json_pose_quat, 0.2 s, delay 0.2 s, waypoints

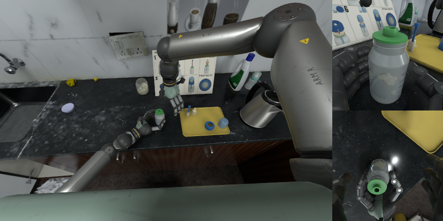R 548 -37 152, -3 -3 -100, -75 -66 4, 112, tips 0 -66 145, 23 64 147, 0 64 147, -23 64 147. L 529 24 58, 65 -75 -9, -76 -65 0, 54, tips 0 37 145, 23 -34 147, 0 -35 147, -23 -35 147. Base. Head -2 54. Camera 128 -1 674, 59 -2 -81, -4 -100 0
{"right": {"position": [0.548, -0.037, 0.152], "rotation": [0.018, 0.911, -0.411, -0.010], "gripper": 0.112, "thumb": [0.000, -0.066, 0.145], "index": [0.023, 0.064, 0.147], "middle": [0.000, 0.064, 0.147], "ring": [-0.023, 0.064, 0.147]}, "left": {"position": [0.529, 0.024, 0.058], "rotation": [0.280, 0.670, -0.308, 0.615], "gripper": 0.054, "thumb": [0.000, 0.037, 0.145], "index": [0.023, -0.034, 0.147], "middle": [0.000, -0.035, 0.147], "ring": [-0.023, -0.035, 0.147]}, "base": [0.000, 0.000, 0.000], "head": [-0.039, 0.938]}

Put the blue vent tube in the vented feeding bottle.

{"right": {"position": [0.555, -0.088, 0.153], "rotation": [0.025, 0.911, -0.411, -0.013], "gripper": 0.095, "thumb": [0.000, -0.058, 0.145], "index": [0.023, 0.054, 0.147], "middle": [0.000, 0.053, 0.147], "ring": [-0.023, 0.054, 0.147]}, "left": {"rotation": [0.277, 0.670, -0.305, 0.617], "gripper": 0.039, "thumb": [0.000, 0.031, 0.144], "index": [0.023, -0.031, 0.146], "middle": [0.000, -0.032, 0.147], "ring": [-0.023, -0.032, 0.146]}}
